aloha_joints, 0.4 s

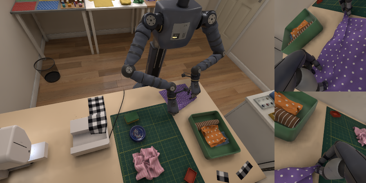R joints 47 36 -84 100 14 -63 95, 527 -106 774, 4 20 -98, 98 -20 0, 0, tips 12 40 125, 17 51 126, 6 45 63, -10 43 56, -22 42 51. L joints 25 38 -71 116 1 -71 68, 409 97 766, 1 0 -100, -99 15 -1, 17, tips 14 -25 124, 15 -69 125, 6 -44 74, -10 -40 66, -22 -39 60. Torso joints 729. Base. Camera 874 -573 1677, -54 23 -81, 28 96 8
[0.435, 0.668, -1.238, 2.031, 0.020, -1.247, 1.187, 0.17, 0.014, -0.025, 0.124, 0.015, -0.069, 0.125, 0.006, -0.044, 0.074, -0.010, -0.040, 0.066, -0.022, -0.039, 0.060, 0.828, 0.634, -1.463, 1.738, 0.251, -1.093, 1.660, 0.00, 0.012, 0.040, 0.125, 0.017, 0.051, 0.126, 0.006, 0.045, 0.063, -0.010, 0.043, 0.056, -0.022, 0.042, 0.051, 0.729, 0.000, 0.000, 0.000]

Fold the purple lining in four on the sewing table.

[0.433, 0.667, -1.238, 2.023, 0.019, -1.240, 1.187, 0.12, 0.016, -0.028, 0.124, 0.015, -0.065, 0.125, 0.007, -0.044, 0.074, -0.010, -0.040, 0.066, -0.021, -0.039, 0.060, 0.828, 0.634, -1.463, 1.737, 0.252, -1.093, 1.659, 0.00, 0.018, 0.067, 0.114, 0.021, 0.027, 0.114, 0.006, 0.044, 0.063, -0.011, 0.043, 0.056, -0.022, 0.042, 0.051, 0.729, 0.000, 0.000, 0.000]
